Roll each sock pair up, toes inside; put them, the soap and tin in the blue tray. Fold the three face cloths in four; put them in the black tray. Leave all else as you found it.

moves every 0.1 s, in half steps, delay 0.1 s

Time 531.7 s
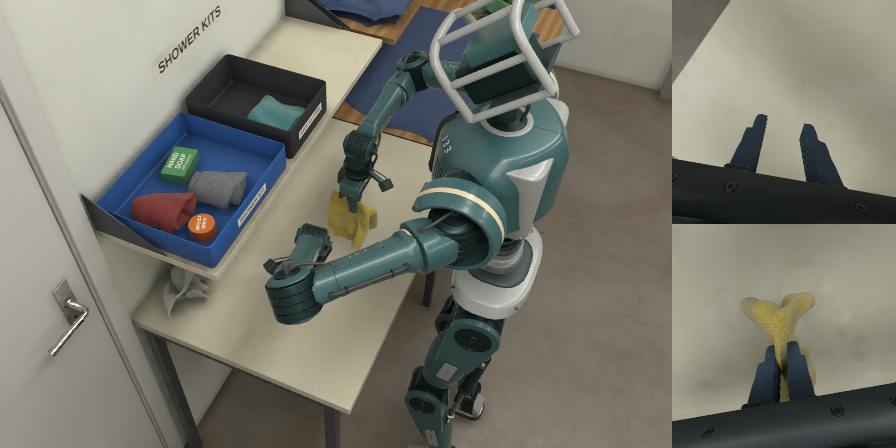C549 R513830551496600503458501409009e554772614 L479840489482598499494500600035e484747426

hold
hold
hold
hold
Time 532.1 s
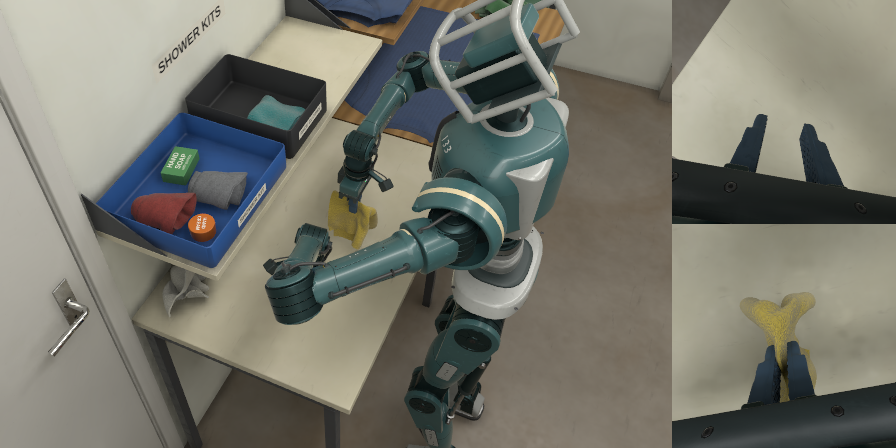C549 R513830551496600503458501409009e554772614 L479840489482598499494500600035e484747426

hold
hold
R502484499
R502462499501500502500
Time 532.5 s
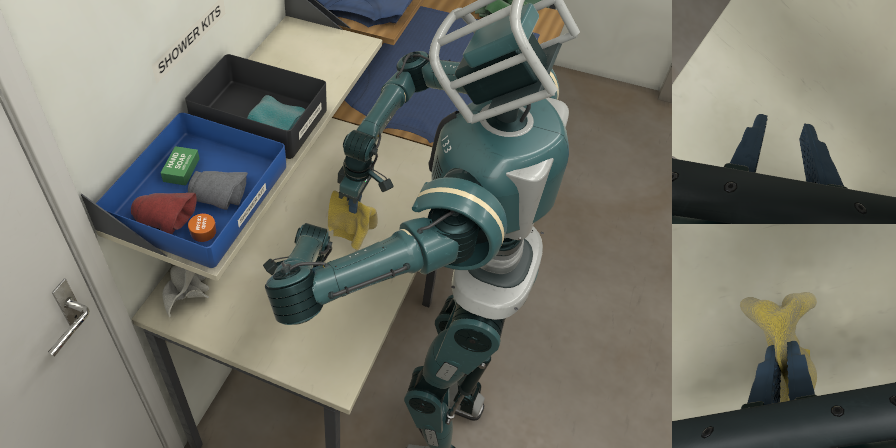C549 R513830551496600503458501409009e554772614 L479840489482598499494500600035e484747426

R502438499503500505500
R502424499503500507500
R504418500503498505500
R504416500503498505500
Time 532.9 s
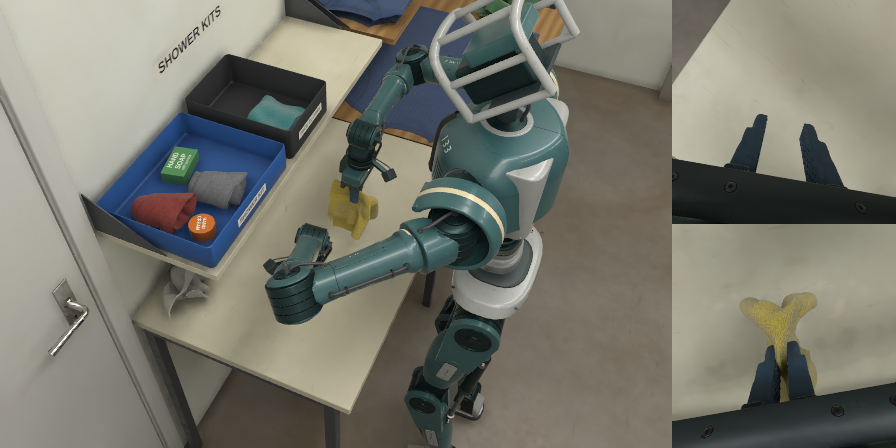C549 R513820551493600504458500409009e552766615 L479840489482598499494500600035e484747426

R502416499503500507500
R501416497503500507500
R501416497503500507500e486424502
R499416498503500507500e489404505
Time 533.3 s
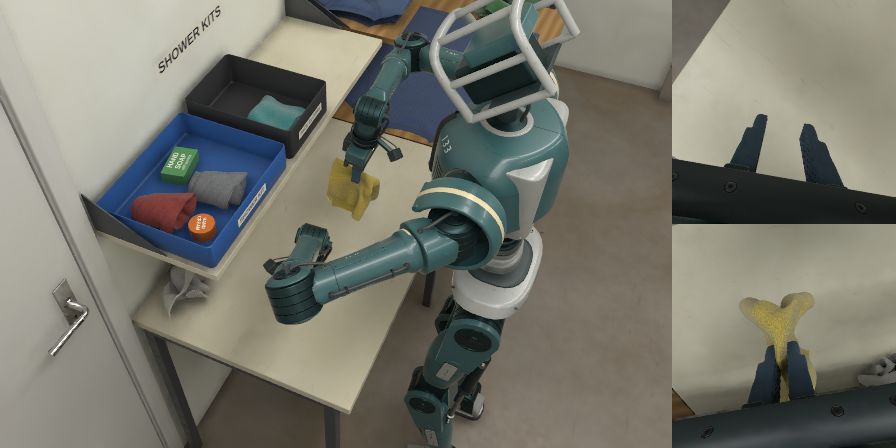C549 R514802551488599505458500409009e549757616 L479840489482598499494500600035e484747426

R497414499502500510500e494418501
R493414499503500512500e499428498
R489416501504500514500e505416496
R488418499504500514500e506426493
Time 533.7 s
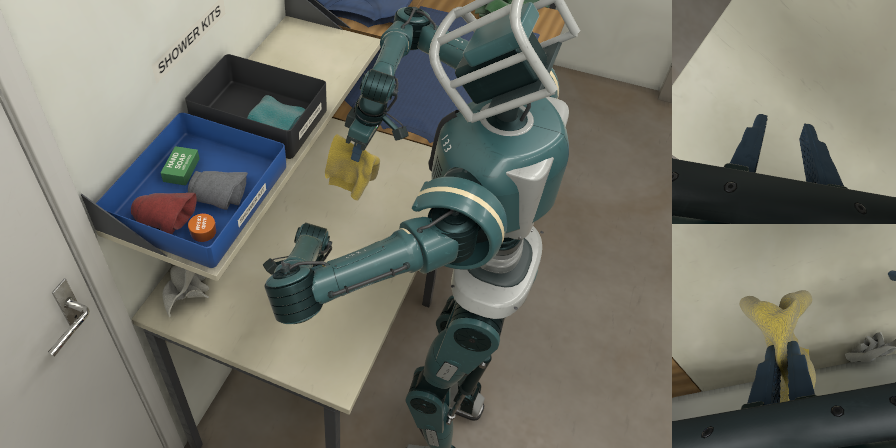C549 R513781550480598508458499409009e548739616 L479840489482598499494500600035e484746426

R487414500504500514500e512422492
R487416500504500514500e514426491
R485414500505502515500e513438490
R487414500503500516500e518438487
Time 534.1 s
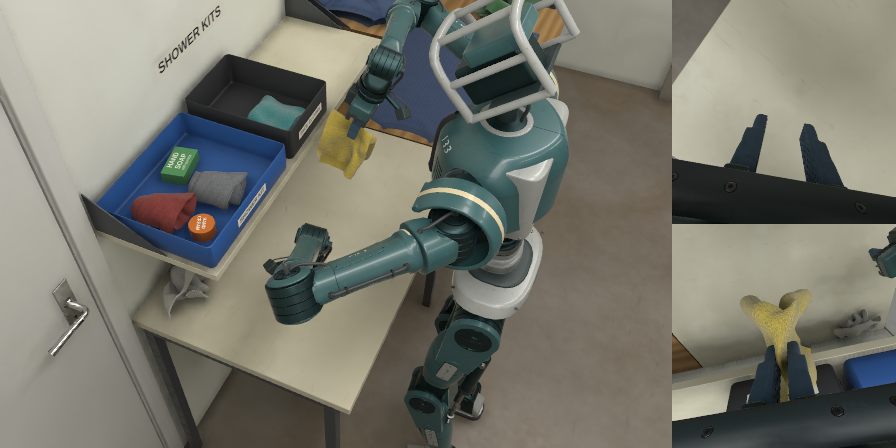C549 R511763550470595511458497409009e550722615 L479840489482598499494500600035e484747426

R485416500503500516500e525434488
R479416503503500516500e523442487
R469420505502500514500
R458426509499500512500
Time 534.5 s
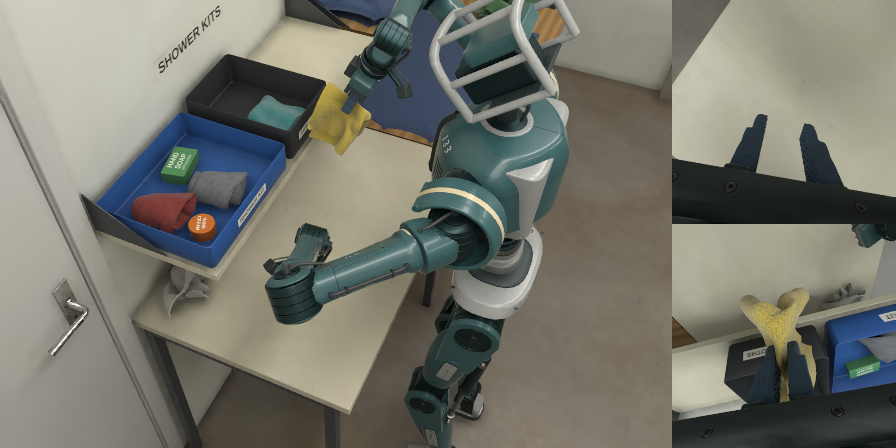C549 R508747550461591513458495409009e555710612 L479840489482598499494500600035e484747426

R444438517498502510500
R435450521495502509500
R430456524494500507500
R427458523494498505500
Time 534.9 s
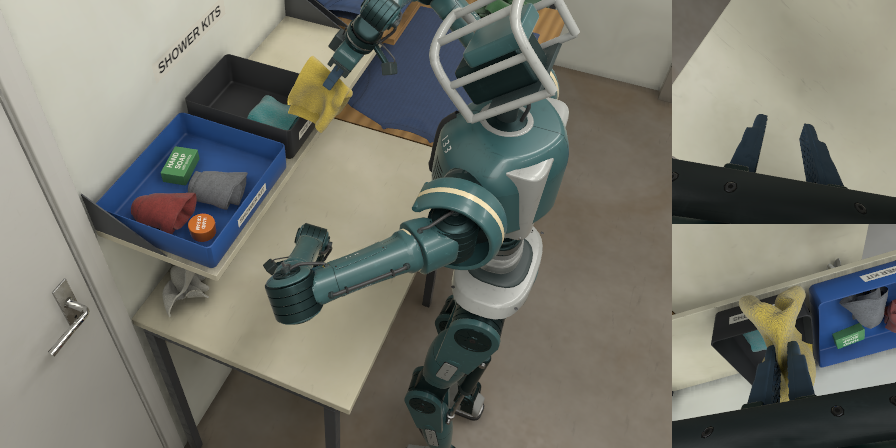C549 R496731553453588513458491410009e555706610 L479840489482598499494500600035e484747426

R426468526491498504500
R424480526487500501500
R423494529483498497500
R423506529480496494500
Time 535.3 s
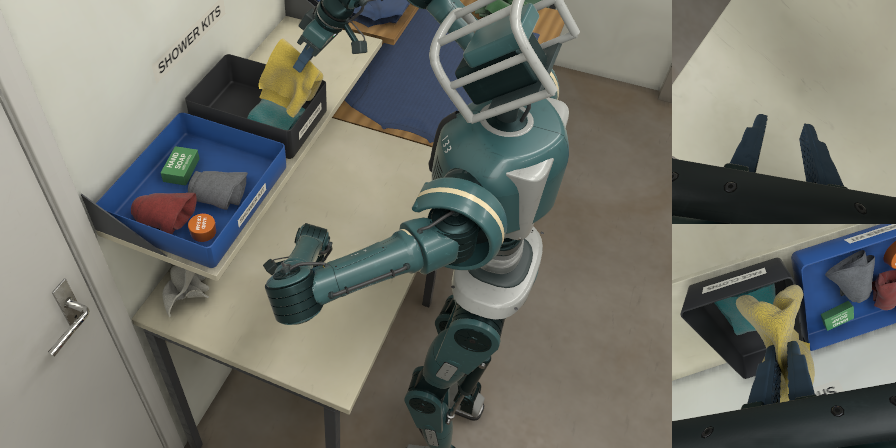C549 R481724559452587507459484410009e551707607 L479840489482598499494500600035e484747426

R427516527477496493500
R433520527476496491500
R451528518472494493500
R470536512471492494500
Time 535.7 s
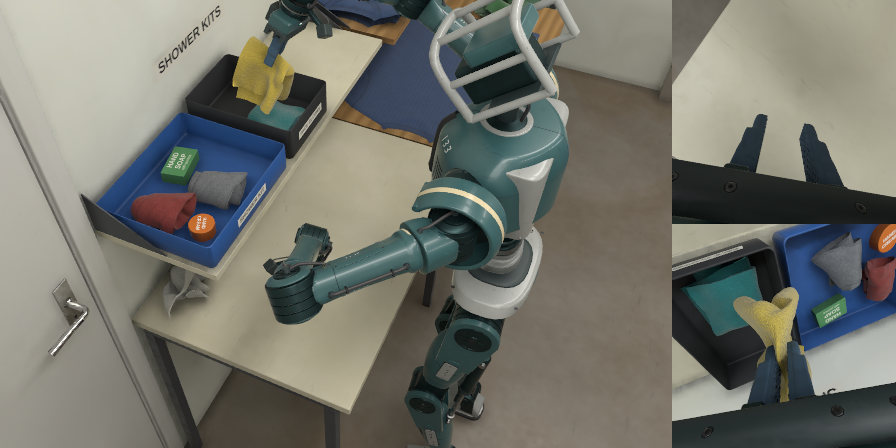C549 R465727565458590491460473413009e545713604 L479840489482598499494500600035e484747426

R485542509468492493500
R492542506468492493500
R495534504473494495500
R497524504481496498500
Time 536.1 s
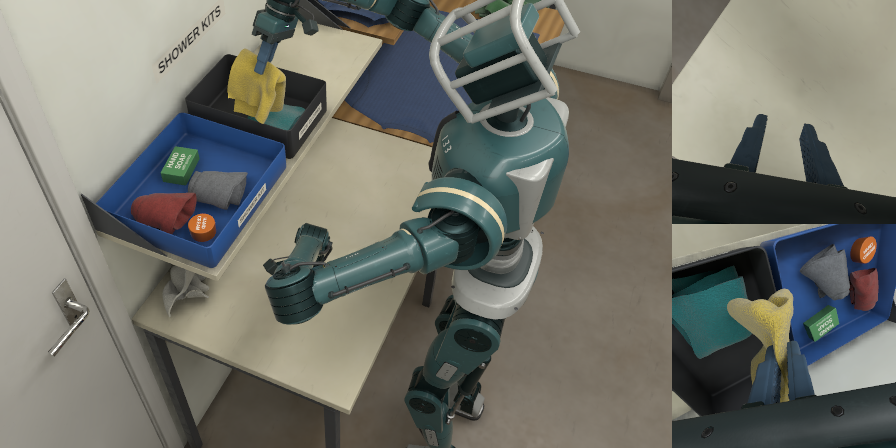C549 R461735567464589472462458417009e543722607 L479840489482598499494500600035e484747426

R498512501490498498500
hold
hold
hold
